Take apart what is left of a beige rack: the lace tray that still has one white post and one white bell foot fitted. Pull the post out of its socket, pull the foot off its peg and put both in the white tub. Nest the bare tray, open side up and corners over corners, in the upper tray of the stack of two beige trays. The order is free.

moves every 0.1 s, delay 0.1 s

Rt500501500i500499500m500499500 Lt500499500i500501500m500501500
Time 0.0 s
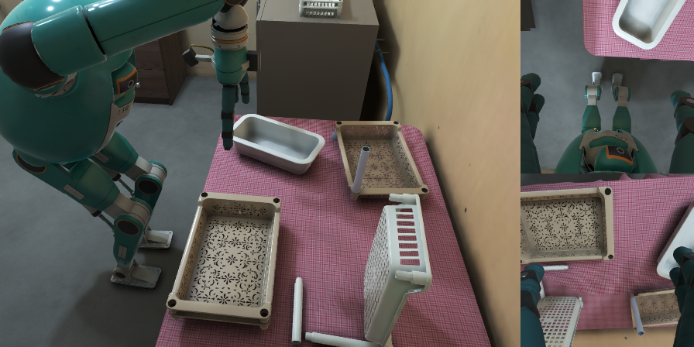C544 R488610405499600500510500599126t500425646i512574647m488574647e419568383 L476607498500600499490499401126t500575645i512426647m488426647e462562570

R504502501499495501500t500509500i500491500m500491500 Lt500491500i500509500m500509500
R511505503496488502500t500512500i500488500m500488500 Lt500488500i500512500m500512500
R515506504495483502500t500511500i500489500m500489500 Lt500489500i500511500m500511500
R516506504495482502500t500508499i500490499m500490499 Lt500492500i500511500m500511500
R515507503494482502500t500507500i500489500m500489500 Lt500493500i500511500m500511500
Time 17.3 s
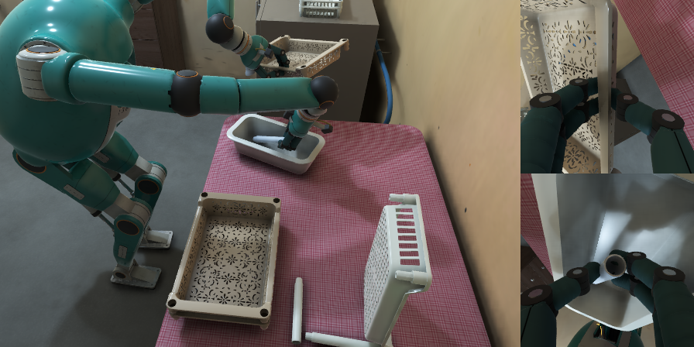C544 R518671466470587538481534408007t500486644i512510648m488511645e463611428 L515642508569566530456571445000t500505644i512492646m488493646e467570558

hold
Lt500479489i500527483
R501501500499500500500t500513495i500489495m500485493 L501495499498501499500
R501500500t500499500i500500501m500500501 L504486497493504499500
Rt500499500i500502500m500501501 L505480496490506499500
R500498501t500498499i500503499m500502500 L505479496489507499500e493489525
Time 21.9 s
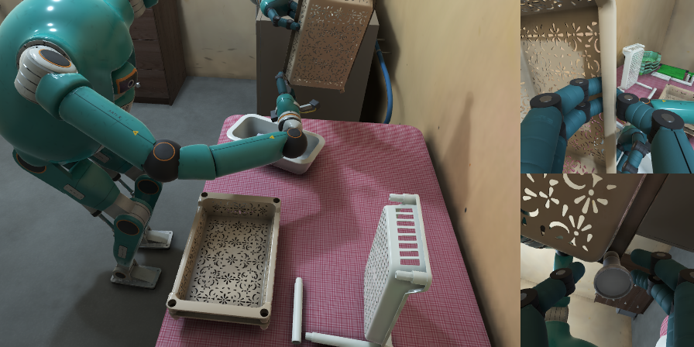C544 R516642492495491599532594510045t500468646i512531647m488531647e449641408 L523601490546511412411498454000t500506644i512492646m488494646e459591607

hold
hold
R501502500t500505500i500495500m500495500
R501503500 Li500528482
Rt500505500i500495500m500495500
Rt500505500i500495500m500495500
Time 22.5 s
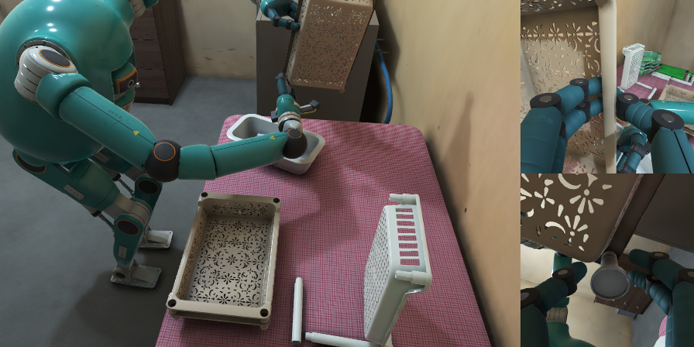C544 R517643492495491599532594510038t500472646i512528647m488527647e449641409 L523601490546511412411498454000t500506644i512492646m488494646e459591607

Rt500505500i500495500m500495500
Rt500505500i500495500m500495500
Rt500505500i500495500m500495500
Rt500505500i500495500m500495500
Rt500505500i500495500m500495500
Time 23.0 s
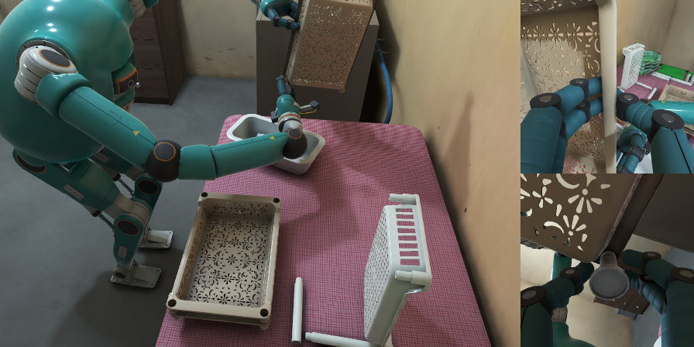C544 R517643492495491599532594510022t500480646i512520647m488520647e449641409 L523601490546511412411498454000t500506644i512492646m488494646e459591607

Rt500505500i500495500m500495500
Rt500505500i500495500m500495500
Rt500505500i500495500m500495500
Rt500501500i500495500m500495500
Rt500499500i500495500m500499500
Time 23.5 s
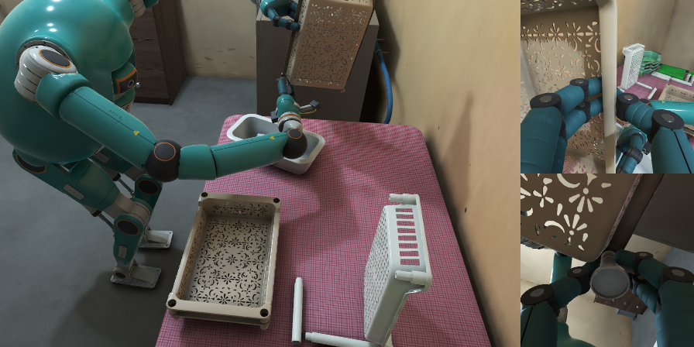C544 R517643492495491599532594510012t500485646i512514647m488514647e449641409 L523601490546511412411498454000t500506644i512492646m488494646e459591607

Rt500503499i500499499m500498499
Rt500515494i500492496m500490496
Rt500526487i500485492m500482492
Rt500524488i500484493
Rt500522489 Lt500484492i500522487m500517491
Rt500521489 Lt500494497i500508496m500506497
Lt500501500i500499500m500499500
Lt500502500i500498500m500498500
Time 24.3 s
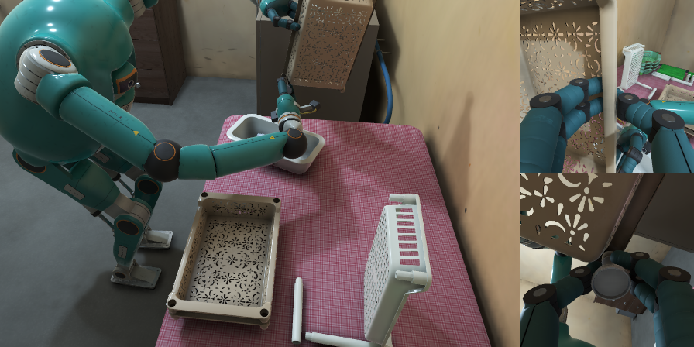C544 R517643492495491599532594510007t500488645i512511646m488513646e449641409 L523601490546511412411498454000t500507645i512491646m488493646e459591607

Lt500503500i500497500m500497500
Lt500504500i500497500m500497500
Lt500506500i500496500m500495500
hold
Lt500503501
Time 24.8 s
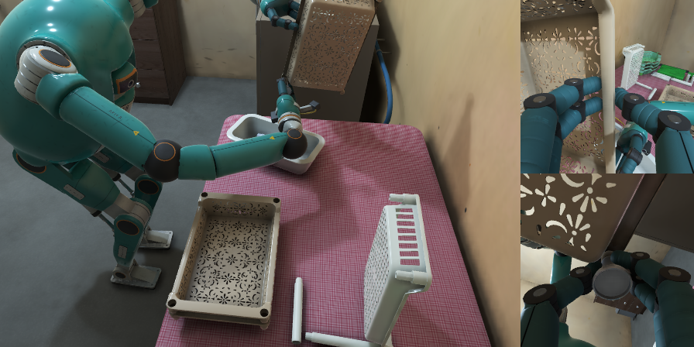C544 R517643492495491599532594510007t500488645i512512646m488513646e449641409 L523601490546511412411498454010t500514645i512486647m488487646e459591607

Rt500523488i500482492m500480491
Rt500526485i500480490m500478489 L500503500t500501501
Rt500528483i500478489m500476488 L498515501
L495528502
L495534504
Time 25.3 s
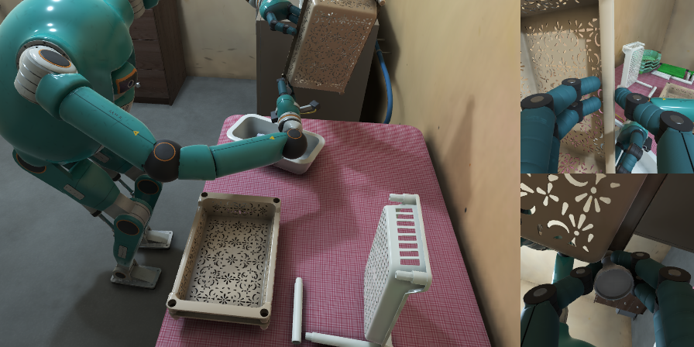C544 R517643492495491599531594510006t500489644i512512646m488513646e449641409 L522609491546511412411498454013t500515646i512485647m488486646e460599608

Rt500527484m500475487 L495534503
L495535502
L494535502
L494534503m500500501
L495532502
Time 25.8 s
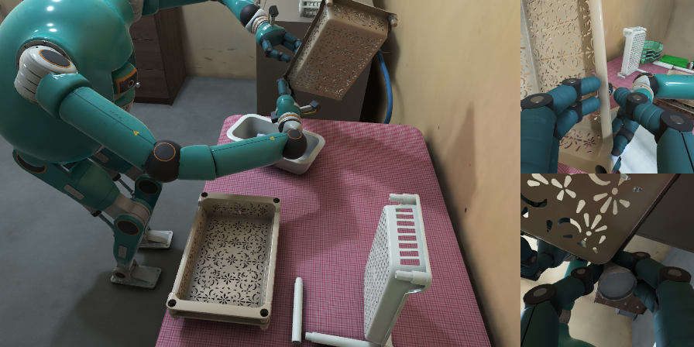C544 R517643492495491599531594510006t500490644i512512646m488514647e449641408 L519628493546511412411498454014t500515646i512485647m488484647e458618611

L497521501
Rt500525486i500477488m500472485
Lm500505499
Lm500507498
Lt500495500i500505500
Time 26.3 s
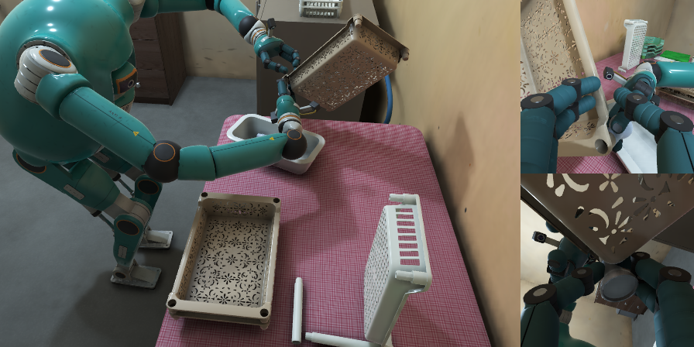C544 R516644492495491599531594510005t500490643i512512646m488515647e449641408 L519631493546510412412498453015t500515646i512485647m488480649e457623611

L499500498t500494500m500506498
Lt500494500i500505500m500505498
Lt500494499i500500499
Rt500524487i500477489m500471484 Lt500497498i500504498m500506498
Lt500495497i500506497m500508497
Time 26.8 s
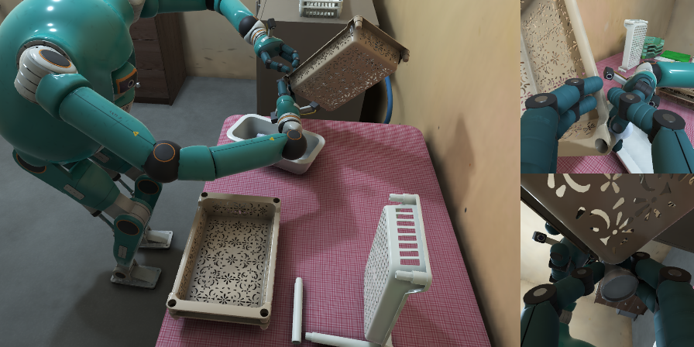C544 R517644492496490599531594510005t500490643i512512646m488515647e449641408 L519632493546510412412498453006t500507645i512488647m488481648e457623611

Lt500497498
Li500503499
hold
Lm500508498
hold
hold
hold
Rt500523488m500470483
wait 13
Rt500523489m500469482
hold
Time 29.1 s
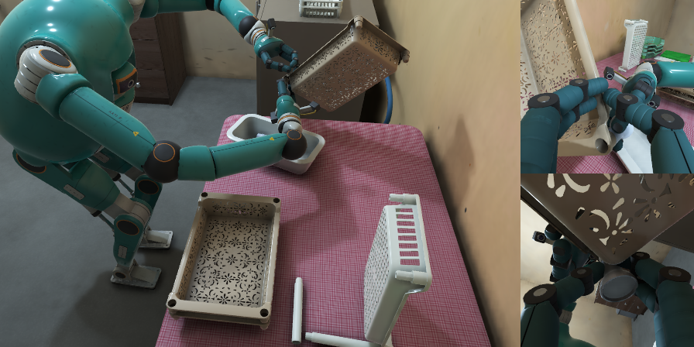C544 R516644492496490599531594510006t500490644i512512646m488515647e449641408 L519632493546510412412498453000t500505643i512493645m488482648e457623611

hold
hold
hold
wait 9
Rt500523489m500469481
hold
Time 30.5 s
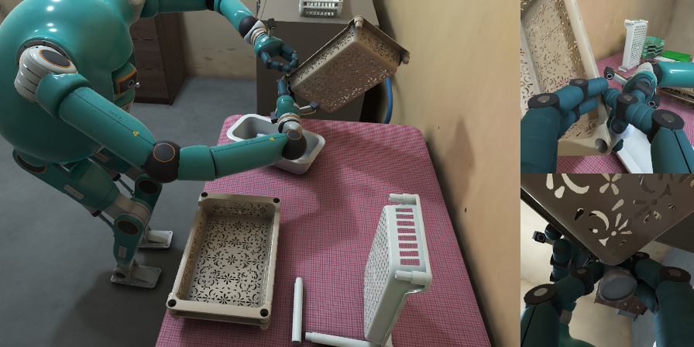C544 R516644492496490599531594510006t500490644i512511646m488514647e449641408 L519632493546510412412498453000t500505643i512493645m488482648e457623611

hold
hold
hold
hold
hold
Rt500523488i500479490m500469481
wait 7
L500498499503499506500t500503501i500498501m500506498
L501497500506497510500t500513502i500489502m500498499e505472499
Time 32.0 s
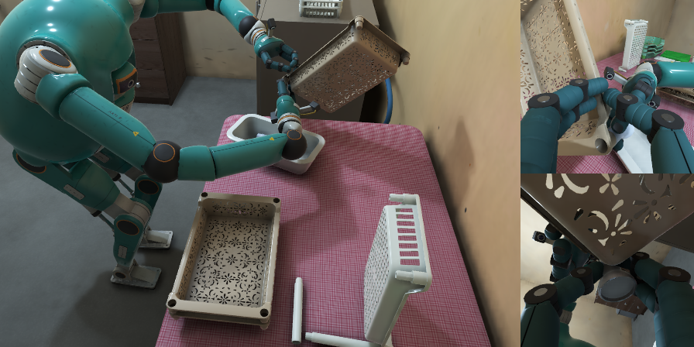C544 R517644492496490599531594510006t500489644i512511646m488514647e449641408 L519632493547514413412496452001t500505643i512493645m488482648e458620611

L501495501507496511500t500525502i500478502m500488499
L501496502507496512500t500526501i500477501m500485499
L503495502508496512500i500482500m500486499
L503496503508496512500t500509500m500490499
L503496503508496511500i500496500m500496500
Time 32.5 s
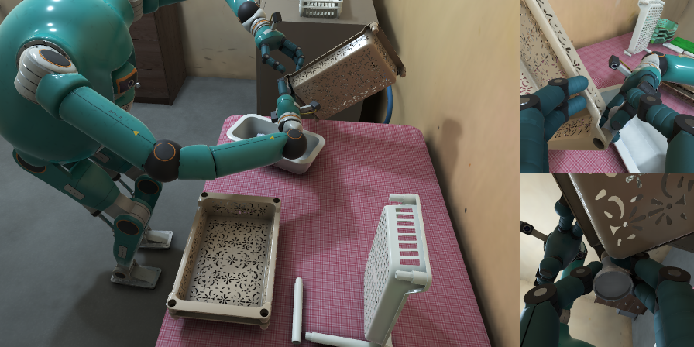C544 R517643492495491599531594510006t500488645i512512646m488511645e449641409 L520630494548533419417486445047t500532645i512469647m488467646e460603609

Rt500526486i500478489m500474484 L503496503508496511500m500501500
L503496502508495511500
L502497502508495511500
L502496502508496512500
L503496502507496511500
